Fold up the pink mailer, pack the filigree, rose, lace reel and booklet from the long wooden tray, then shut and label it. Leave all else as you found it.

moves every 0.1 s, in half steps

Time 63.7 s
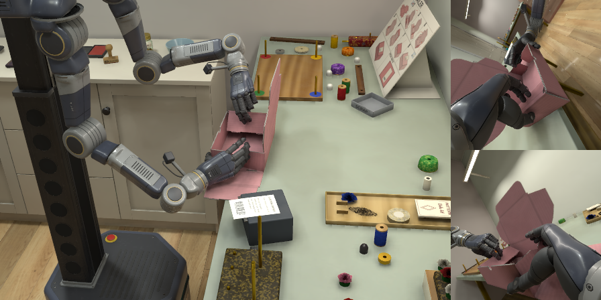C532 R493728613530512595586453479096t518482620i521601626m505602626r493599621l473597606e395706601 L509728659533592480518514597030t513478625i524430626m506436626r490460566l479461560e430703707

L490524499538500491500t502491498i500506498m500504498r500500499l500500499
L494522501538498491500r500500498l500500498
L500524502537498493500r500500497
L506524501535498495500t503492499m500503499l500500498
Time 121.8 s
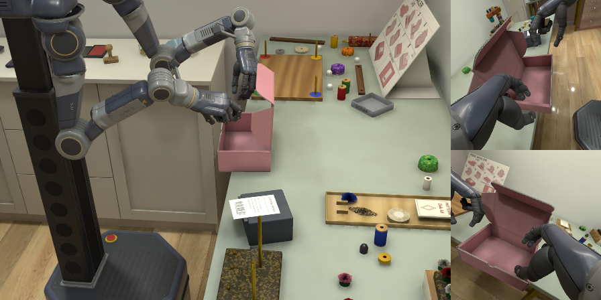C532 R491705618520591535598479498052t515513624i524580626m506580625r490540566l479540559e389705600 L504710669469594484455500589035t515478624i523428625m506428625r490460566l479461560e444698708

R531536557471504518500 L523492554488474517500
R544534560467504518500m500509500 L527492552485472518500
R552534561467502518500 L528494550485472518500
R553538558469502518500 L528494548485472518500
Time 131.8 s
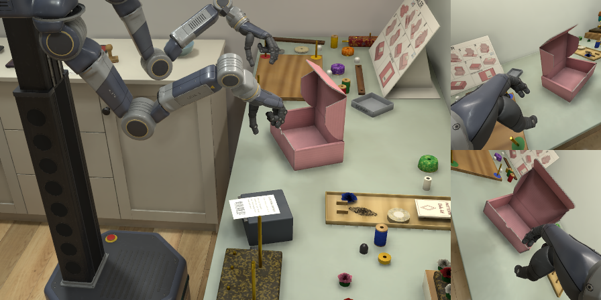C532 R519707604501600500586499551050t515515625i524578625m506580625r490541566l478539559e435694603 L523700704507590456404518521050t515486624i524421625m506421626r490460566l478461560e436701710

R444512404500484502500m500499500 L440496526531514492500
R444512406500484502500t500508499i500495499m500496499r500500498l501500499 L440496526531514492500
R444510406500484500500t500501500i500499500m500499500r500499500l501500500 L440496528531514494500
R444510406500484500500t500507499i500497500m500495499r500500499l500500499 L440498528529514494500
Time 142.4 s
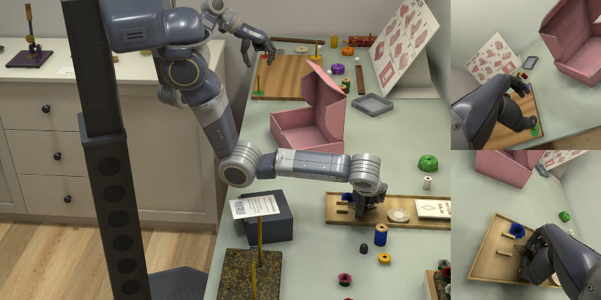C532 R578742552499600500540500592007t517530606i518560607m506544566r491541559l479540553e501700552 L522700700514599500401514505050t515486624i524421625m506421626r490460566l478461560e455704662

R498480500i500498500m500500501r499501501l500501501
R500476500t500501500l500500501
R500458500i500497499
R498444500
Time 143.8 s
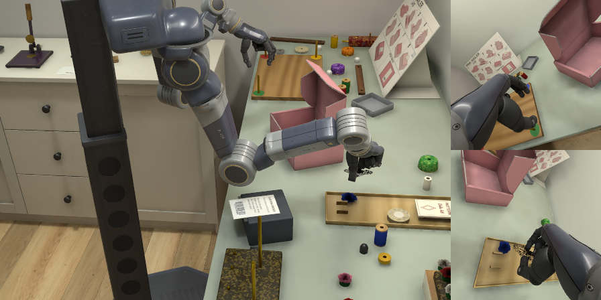C532 R573714556501600499554500584006t518531606i518559608m506544567r490541560l478540554e500701554 L522700700514599500401514505050t515486624i524421625m506421626r490460566l478461560e455704662

R436482574500526500500t500503499
R435494582500524498500i501496498m500500499r500500499
R437496582498524498500t500503499i500496499m500501499r500501498l500501499
R438496585500524500500m500501498
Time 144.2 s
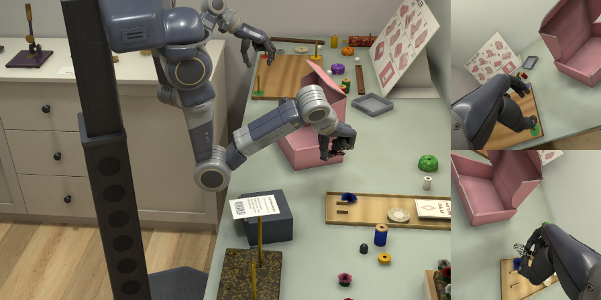C532 R559711573502600497569501572004t518532606i519558607m506544566r490541559l478540554e482705555 L522700700514599500401514505050t515486624i524421625m506421626r490460566l478461560e455704662

R442498587500526500500l501501498
R450500590500526498500i501495498l501500499
R455500593500524498500
R459502595500524500500
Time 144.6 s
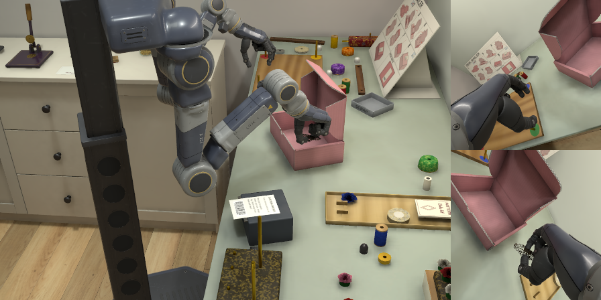C532 R548711593502600496582500558003t518533606i518557608m506545565r490542558l479541553e472706551 L522700700514599500401514505050t515486624i524421625m506421626r490460566l478461560e455704662

R463502596500526500500
R477506596500526498500
R493514596498526498500
R516530589496526497500
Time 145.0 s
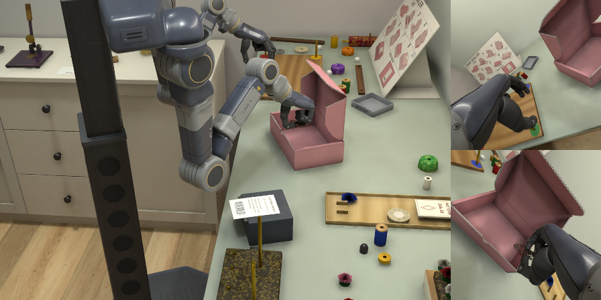C532 R544713615502600494591500541003t518533606i519557608m506545565r490542558l479541553e479705556 L522700700514599500401514505050t515486624i524421625m506421626r490460566l478461560e455704662

R535548573495520495500
R541568542489510488500
R539582513486500486500
R533586496489496488500
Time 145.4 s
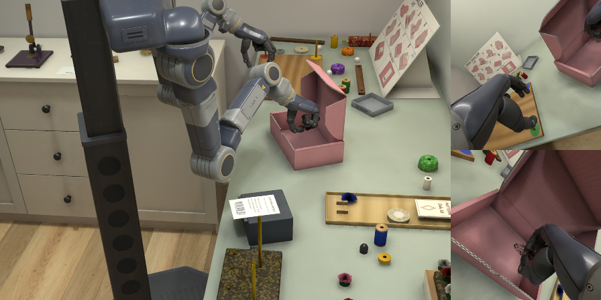C532 R552727625509599485594497533003t518533606i519557608m506545565r490542558l479541553e484704561 L522700701514599499401514505050t515486624i524421625m506421626r490460566l478461560e455704662

R526580489495498493500
R515562490
R507542491500500498500i500497498r500500499
R503520494t500501500i500499500r500500499
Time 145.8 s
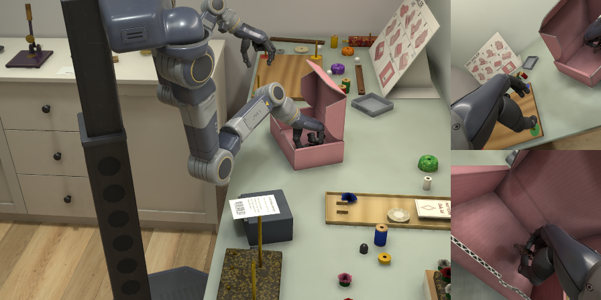C532 R556740624511598482594495534003t518533606i519557608m506545565r490542558l479541553e482704559 L522700701514599499401514505050t515486624i524421625m506421626r490460566l478461560e455704662

R501506496t500499500i500501500r500500501
R498500498500500500500t500497501i500502500r500500501
Rt500496500i500503499
R498498498t500496499i500503499
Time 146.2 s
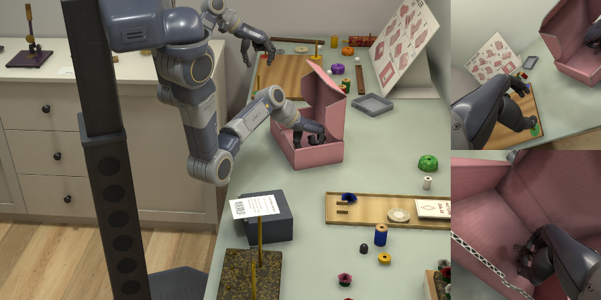C532 R556742624512598482594495534008t518530608i518561608m506545565r490542558l479541552e482705559 L522700701514599499401514505050t515486624i524421625m506421626r490460566l478461560e455704662

Rt499489499i499513499m500499504r500499503l500499502
Rt499484499i498519499m500500506r500499505
Rt498485499i497518498m500499507l500499505
Rt499495500i499507500m500500505r500499504
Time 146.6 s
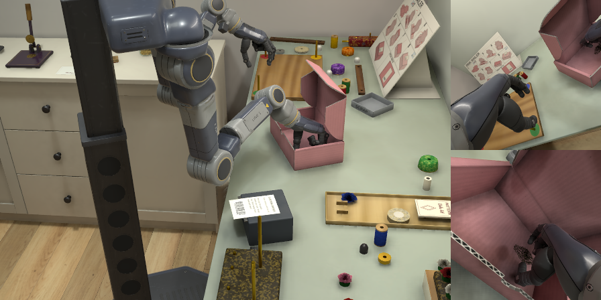C532 R556742624512598482594495534030t517516607i516579607m506544571r490541563l478540555e482705559 L522700701514599499401514505050t515486624i524421625m506421626r490460566l478461560e455704662

R500496498t498497502i499502503r500500502l500499504
R502488498t498497505i499501507m500500502r500500502
R504478501t499497505
R502484500r500500501l501500501
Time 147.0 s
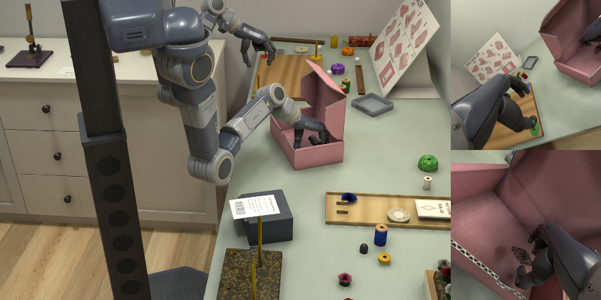C532 R557739624512598482594495534036t515512611i515582613m506544574r490541565l478539559e482704559 L522700701514599499401514505050t515486624i524421625m506421626r490460566l478461560e455704662

R500494498
R498498498
hold
R498494500
R492468503
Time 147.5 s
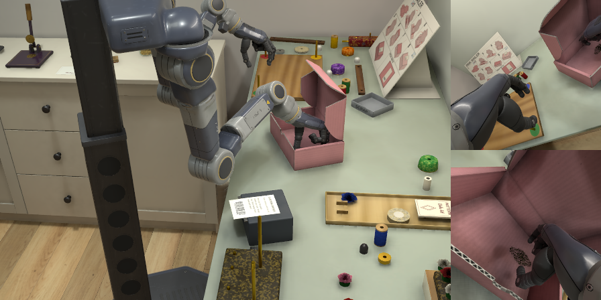C532 R557738624512598482594495534036t515512612i515582613m506544574r490541566l479539559e483704560 L522700701514599499401514505050t515486624i524421625m506421626r490460566l478461560e455704662

R481438506
R465418505
R450410497
R441418472502508500500
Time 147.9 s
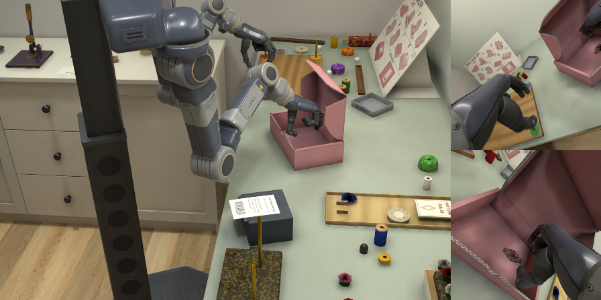C532 R550722625512598483594494534036t515512612i515582613m506544574r490541566l479539559e484704561 L522700701514599499401514505050t515486624i524421625m506421626r490460566l478461560e455704662

R441436444506516503500
R463458416507522505500
R491474400507526505500
R517486391508526503500
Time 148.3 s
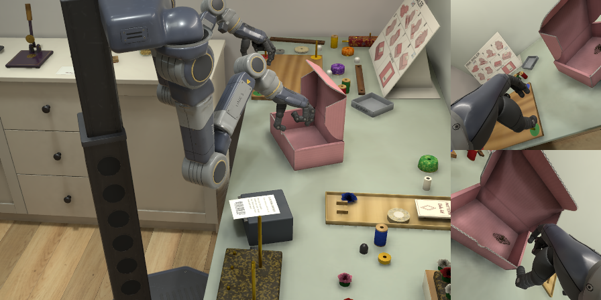C532 R542712609508599487598495520036t515512612i515582613m506544574r490541566l479539559e478705555 L522700701514599499401514505050t515486624i524421625m506421626r490460566l478461560e455704662

R533494391508526503500
R542498395510526503500
R550500400510524503500
R559500407508524503500
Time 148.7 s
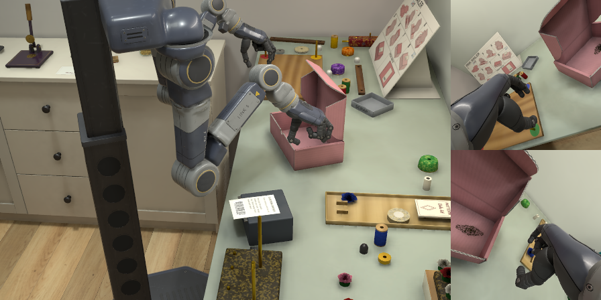C532 R551711587503600493600497500036t515512612i515582613m506544574r490541566l479539559e473706551 L522700700514599499401514505050t515486624i524421625m506421626r490460566l478461560e455704662

R570502415508524501500
R579506422508526501500
R578516430508524503500
R557548449506518501500
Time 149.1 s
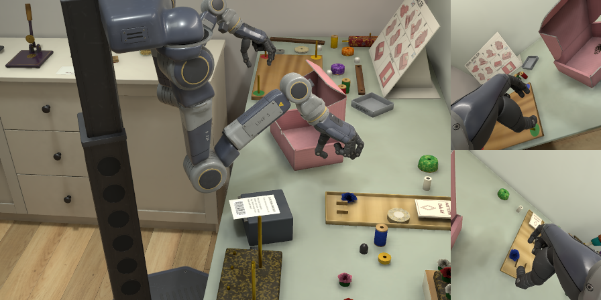C532 R568713570500600499598500482036t515512612i515582613m506544574r490541566l479539559e480705555 L522700700514599499401514505050t515486624i524421625m506421626r490460566l478461560e455704662

R533574468502510500500
R510554485
R501518496
R498502502500500498500
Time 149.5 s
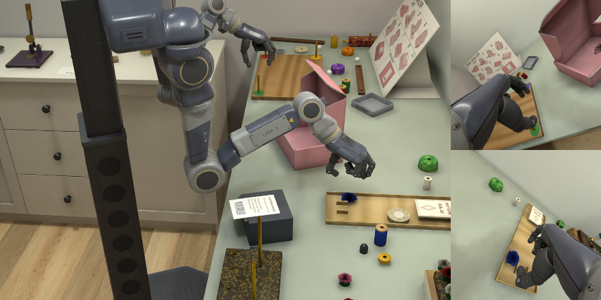C532 R572724565499600500597501477036t515512612i515582613m506544574r490541566l479539559e478705554 L522700700514599500401514505050t515486624i524421625m506421626r490460566l478461560e455704662

hold
R498498500
Rt500498503i501503504m500500504
Rt501491509i503511510m499502521
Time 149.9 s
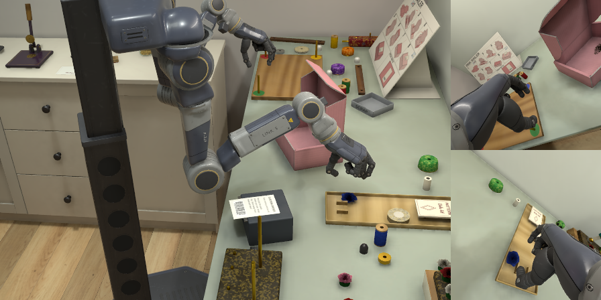C532 R572723566500600500597500477038t515511614i515584616m506543576r490541566l479539559e478705554 L522700700514599499401514505050t515486624i524421625m506421626r490460566l478461560e455704662

Rt499483511i505518511m499522542
Rt496482508i505516507m500555545
Rt500485503i506511502m501554530
Ri505505499m501542509
